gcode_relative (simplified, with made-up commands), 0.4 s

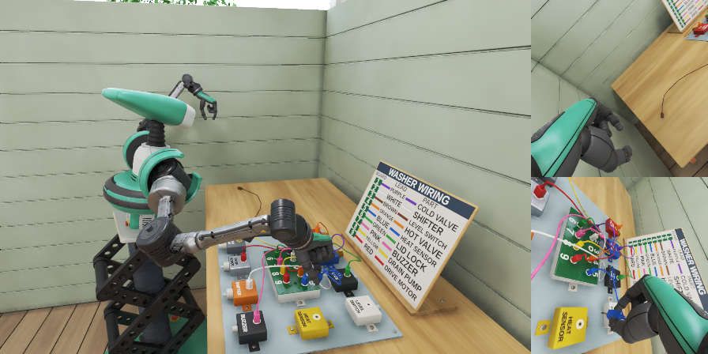R 262 -716 142, 22 -27 -94, 79 61 1, 2, tips 16 34 124, 16 57 125, 7 45 63, -10 43 55, -22 42 51. L 422 386 380, 0 -1 -100, -85 52 0, 16, tips 15 -25 124, 16 -68 125, 7 -43 74, -10 -40 65, -21 -39 60. Base. Camera -155 -1183 594, 48 82 -32, 86 -51 0

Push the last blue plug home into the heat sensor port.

T1 G91 G1 X-7.6 Y-16.5 Z-48.0 A-2.7 B-1.9 C1.3 S0.0
T1 M100 (thumb) 0.4 -5.2 2.3
T1 M100 (index) -1.4 5.8 3.1
T2 G91 G1 X0.0 Y0.0 Z0.0 A0.0 B0.0 C0.0 S15.4
